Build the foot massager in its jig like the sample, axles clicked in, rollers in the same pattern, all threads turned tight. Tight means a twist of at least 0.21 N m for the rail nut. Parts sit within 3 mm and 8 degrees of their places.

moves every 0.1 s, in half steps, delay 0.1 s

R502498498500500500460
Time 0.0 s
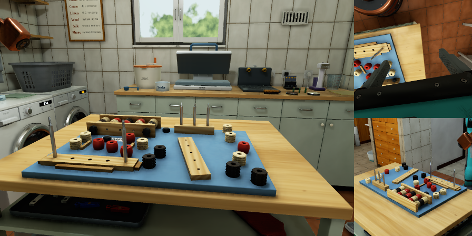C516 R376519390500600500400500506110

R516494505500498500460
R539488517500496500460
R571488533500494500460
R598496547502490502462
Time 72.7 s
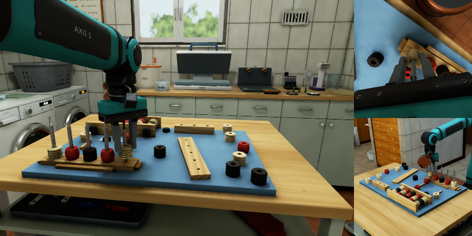C516 R467561386500600500422500438031

hold
R500498498500500500519
hold
hold
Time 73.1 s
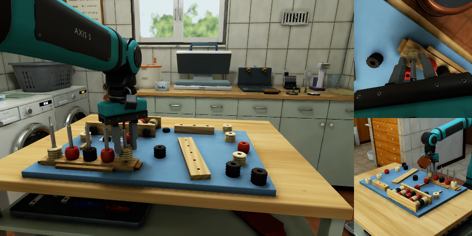C516 R467562386500600500422500438044

hold
R500492498
R500468498
R500436498
R500400498
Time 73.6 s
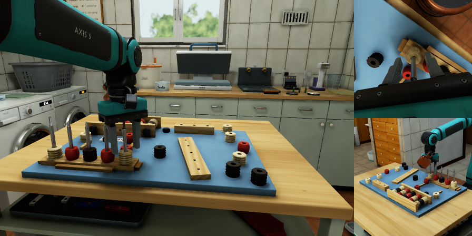C516 R467561386500600500422500438050

R502378500
R518378513
R537398527
R562456546
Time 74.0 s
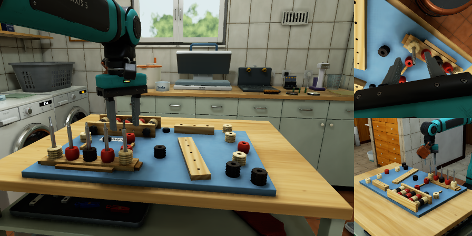C516 R468543386500600500422500438050

R580516561
R586568565
R580594561
R562602544
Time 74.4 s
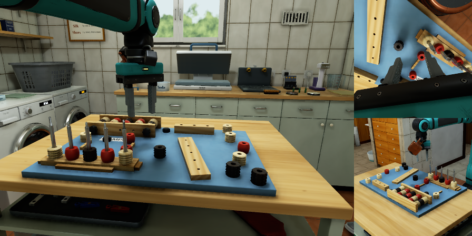C516 R479541395500600500422500438050

R543600530
R523580515
R510556506
R502530500
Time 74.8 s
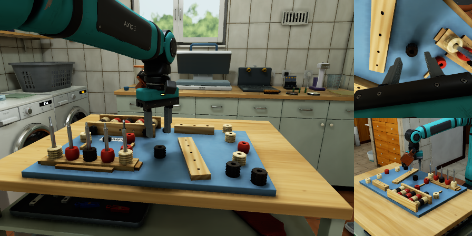C516 R488558402500600500422500438050

R500512498
hold
hold
hold
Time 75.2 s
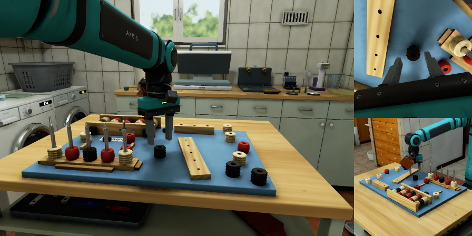C516 R488562402500600500422500438050

R498512498
R498528498
R498540498
R500540500
R500526500
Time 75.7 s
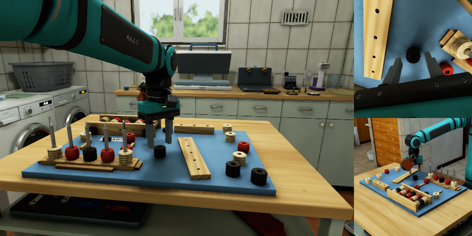C516 R488565402500600500422500438050

hold
hold
hold
R498498498500500500460
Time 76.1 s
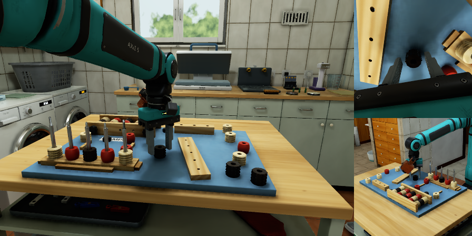C516 R488569402500600500422500438050

R498498498500500500460
R498498498500500500460
R500498498500500500490
R500494498500500500490
R500470498500500500490
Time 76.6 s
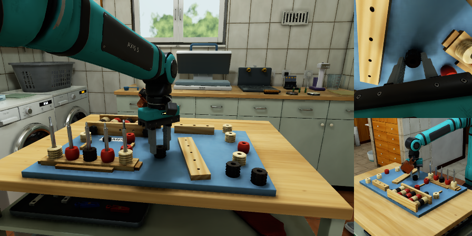C516 R488569402500600500422500438036

R498438498
R496400498
R488378496
R460376493
